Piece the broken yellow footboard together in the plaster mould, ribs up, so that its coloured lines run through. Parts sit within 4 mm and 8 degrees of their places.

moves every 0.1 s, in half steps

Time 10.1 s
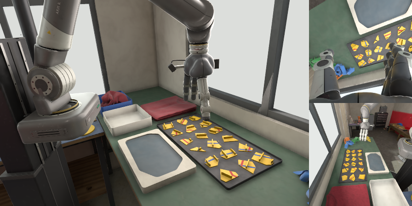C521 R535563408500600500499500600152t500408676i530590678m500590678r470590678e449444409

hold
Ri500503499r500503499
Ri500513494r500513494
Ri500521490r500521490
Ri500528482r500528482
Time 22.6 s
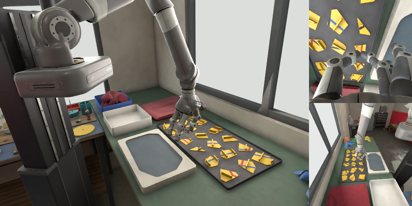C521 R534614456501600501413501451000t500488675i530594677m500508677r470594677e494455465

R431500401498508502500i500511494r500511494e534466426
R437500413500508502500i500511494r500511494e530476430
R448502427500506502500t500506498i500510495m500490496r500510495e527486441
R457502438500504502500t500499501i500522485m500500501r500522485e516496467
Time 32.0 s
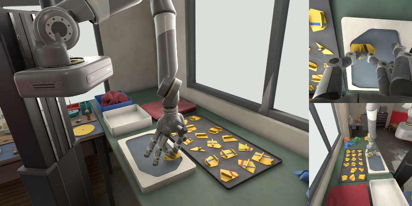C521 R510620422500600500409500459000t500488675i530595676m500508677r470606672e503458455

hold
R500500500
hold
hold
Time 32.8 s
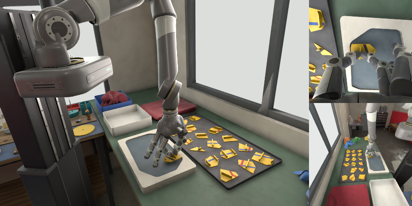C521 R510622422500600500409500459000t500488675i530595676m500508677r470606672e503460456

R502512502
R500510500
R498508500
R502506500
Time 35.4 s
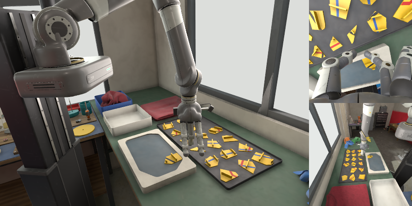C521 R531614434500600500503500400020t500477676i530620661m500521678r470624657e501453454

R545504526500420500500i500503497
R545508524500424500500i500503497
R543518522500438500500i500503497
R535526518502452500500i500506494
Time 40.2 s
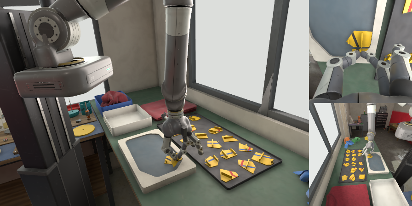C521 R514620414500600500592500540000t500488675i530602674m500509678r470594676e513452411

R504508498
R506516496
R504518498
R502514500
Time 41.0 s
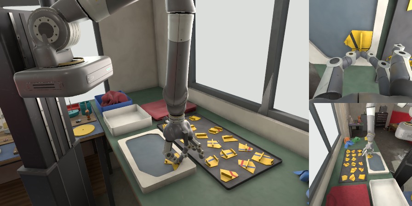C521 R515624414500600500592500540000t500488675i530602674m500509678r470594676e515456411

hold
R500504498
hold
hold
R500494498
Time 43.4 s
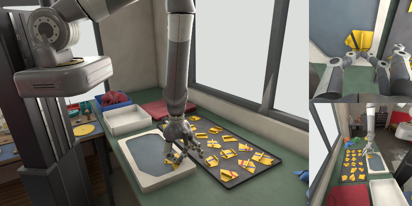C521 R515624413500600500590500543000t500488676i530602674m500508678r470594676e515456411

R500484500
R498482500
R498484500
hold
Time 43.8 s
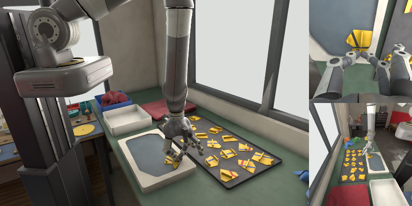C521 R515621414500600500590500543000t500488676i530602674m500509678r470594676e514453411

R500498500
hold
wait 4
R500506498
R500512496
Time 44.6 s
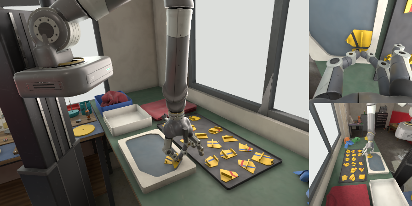C521 R515621413500600500590500543000t500488676i530602674m500509678r470594676e514453411

R500516498
R500516500
R502512500
R502506500
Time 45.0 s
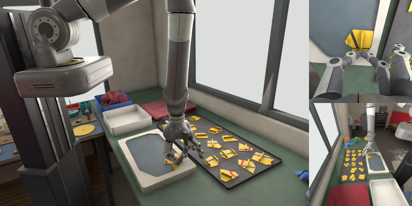C521 R515624413500600500590500543000t500488676i530602674m500508678r470594676e515456411

R500506500
hold
hold
R500494500
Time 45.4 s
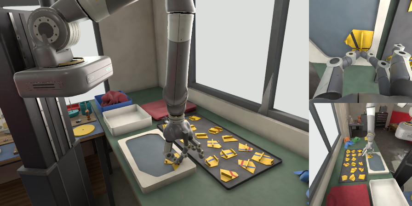C521 R515624413500600500590500543000t500487676i530602674m500508678r470594676e515456411

R500484500
R500482500
R500486500
R500492498
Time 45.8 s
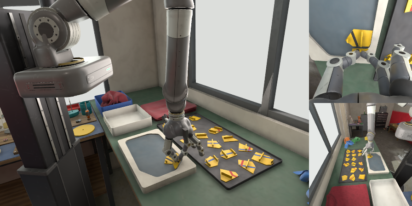C521 R515621413500600500590500543000t500488676i530602674m500509678r470594676e514453411

hold
hold
hold
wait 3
R496506504
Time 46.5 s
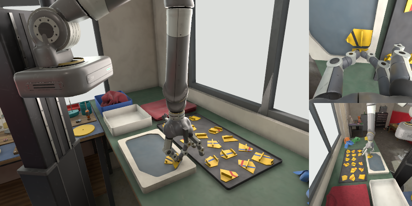C521 R515621413500600500590500543000t500488676i530602674m500509678r470594676e514453411

R492512506
R494512504
R498510502
R500510500
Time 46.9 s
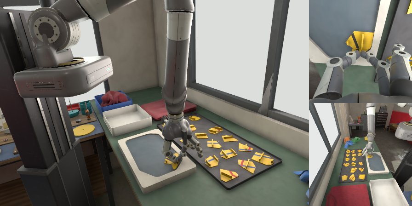C521 R514623414500600500590500543000t500488676i530602674m500509678r470594676e515455411

R502508498
R504506498
R506508496
hold
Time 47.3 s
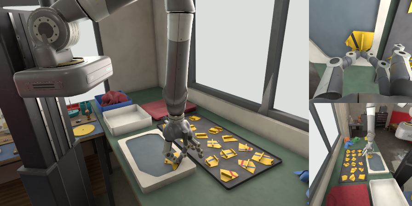C521 R514624414499600500590500543000t500488675i530602674m500509678r470594676e515456411

hold
hold
hold
R500504500
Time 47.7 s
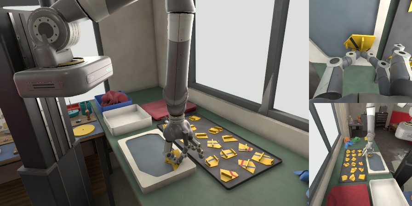C521 R515624413500600500590500543000t500488675i530602674m500509678r470594676e515456411

R500494500
R500484500
R498482502
R494486504
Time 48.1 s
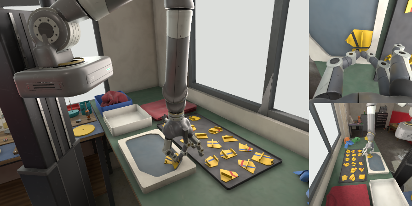C521 R515622413500600500590500543000t500488675i530602674m500509678r470594676e514454411

hold
R498498502
hold
hold
hold
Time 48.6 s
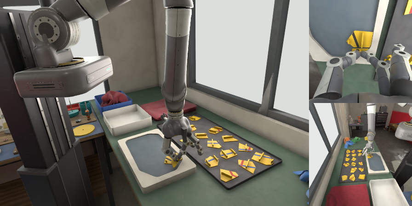C521 R514621414500600500590500543000t500488675i530602674m500509678r470594676e513453412

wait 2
R504504498
R506506498500502500500
R504508500
R500510500
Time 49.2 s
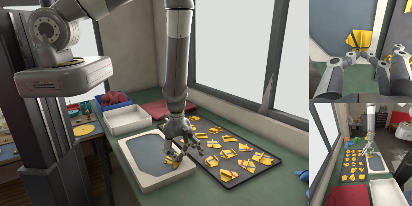C521 R515622414500600500591500542000t500488675i530602674m500509678r470594676e514454411

R498510500
R500508500
R502506500
R502506498
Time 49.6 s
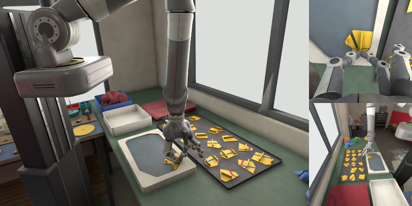C521 R515624414500600500591500542000t500488675i530602674m500509678r470594676e515456411

hold
hold
R500500500t500509496i500505497m500486494
Rt500503499i500502499m500495498
R500498500t500499500i500501500m500501500
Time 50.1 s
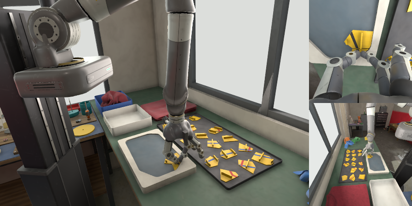C521 R515624414500600500591500542000t500488675i530602674m500509678r470594676e515456411

Rt500498500i500499500m500502500
R500496500t500497500m500503500
R500494500t500496500i500498501m500504500
R500486500t500490500i500510494m500510500r500513493
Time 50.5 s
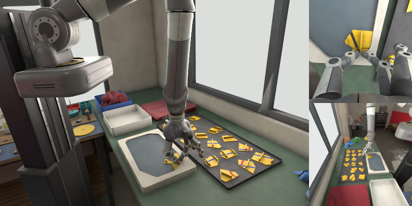C521 R515623414500600500591500542004t500485676i530601674m500512678r470594676e515455411

R504476500500498500500t500493500i500516489r500517491
R522462501500486500500i500518488m500506500r500522488
R546454502500470500500i500513490r500515490
R586468504500452500500i500510492r500512491
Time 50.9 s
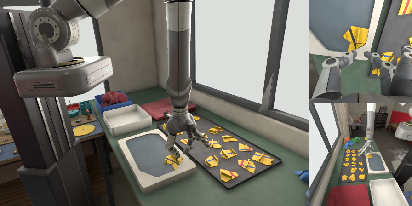C521 R518617414500600500587500549019t500478676i530616664m500520679r470614666e511448413

R618490506500436500500i500506495r500508493
R634500505500424500500i500504497r500507494e512526505
R636500505500418500500i500502498e518536491
R635498507500416500500e521544473
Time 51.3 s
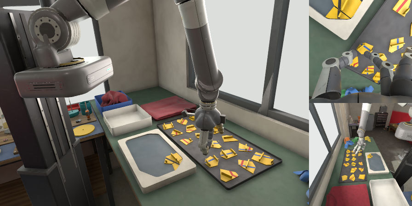C521 R548614415500600501544500590019t500478676i530624658m500520679r470624657e513453413

R632500503500414498500i500501499
R634502503500414498500i500503497
R632500505500418498500
R618500506500426498500
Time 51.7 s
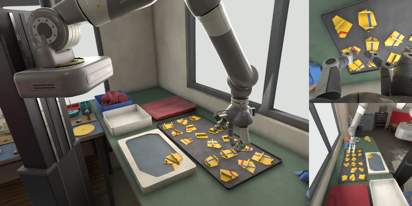C521 R578614416499600500479500598019t500478676i530623659m500520679r470624657e519467405

R606502504500432498500
R594510503502438498500
R580522504502446496500
R558530501500456496500
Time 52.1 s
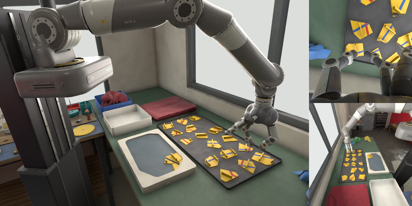C521 R598617417499600500436499577019t500478676i530622659m500520679r470624657e522488403

R528524501500474498500
R508512502500490498500
R502504502
hold
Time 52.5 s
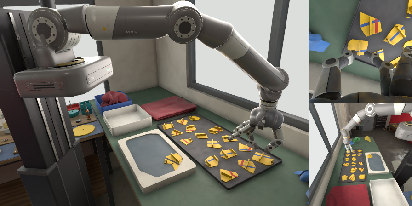C521 R602620417499600500427499568019t500478676i530622659m500520679r470624657e522495404

R500500500500500498500
R500498500
hold
hold
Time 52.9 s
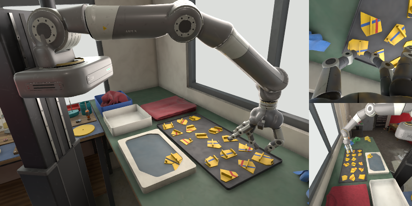C521 R602620417500600500427500568019t500478676i530622659m500520679r470624657e522495404

R500520500t500502500i500502498m500496500
R500540498t500505500m500494500
R498542498
R500530500t500505500i500503497m500494499
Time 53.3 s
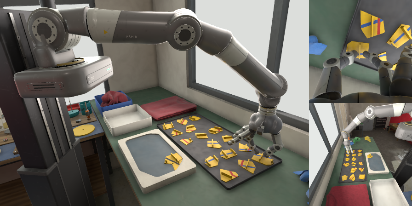C521 R602627417500600500427500568012t500481676i530621660m500516679r470624657e522501405

R500518500t500505500m500494499
R500510500t500505500m500494500
Rt500505500m500495500
R500502500t500505500m500495500
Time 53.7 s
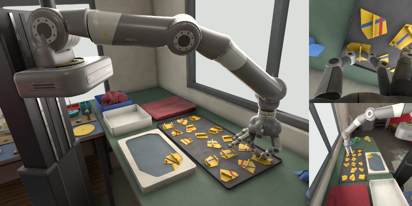C521 R602629417500600500427500568001t500486676i530621660m500510679r470624657e521504406

Rt500502499m500495498
Rt500508496i500501499m500485493r500497503
Rt500515493i500497503m500476487r500495505
Rt500517491i500493505m500473485r500492506
R500490500t500517492i500492506r500492506
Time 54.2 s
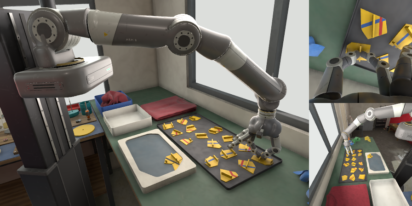C521 R602629417500600500427500568000t500488675i530617663m500508678r470620661e521504406

R498474500500502500500i500492506r500492506
R490450501500512500500i500492505r500492505
R474434503500522500500i500492505r500492505
R448444511500530500500i500495503r500492505
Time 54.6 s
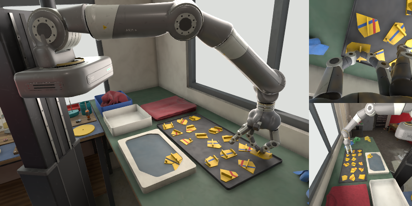C521 R600620417501600500433501575000t500488675i530607670m500508678r470610668e522490404

R427462514500536502500i500494503r500492505
R413476517500544502500i500494503r500493504
R399488521500554502500r500492504
R387498524502562502500i500495502r500493504
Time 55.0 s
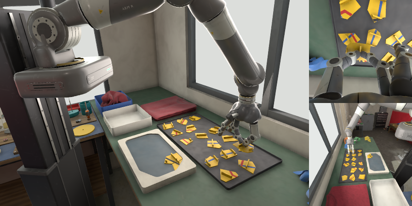C521 R581614421501600500462501593000t500488675i530601674m500508678r470601673e519469406

R385500522500566502500i500495502r500494503e480434545
R385500522500564502500e479442555
R385500522500564502500i500497501r500497501
R385500522500564504500
